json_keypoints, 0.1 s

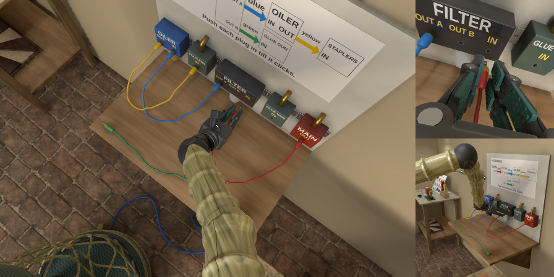R 896 112 971, 84 25 -48, 28 -96 0, 15. Camera 591 -126 1851, 21 24 -95, 81 -59 3
{"arm": {"points": [794.8, 82.9, 1028.4, 890.9, 129.1, 970.6, 900.8, 95.5, 970.7]}}

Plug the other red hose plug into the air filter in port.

{"arm": {"points": [806.1, 88.2, 1028.0, 904.8, 125.9, 970.3, 910.3, 106.5, 970.5]}}
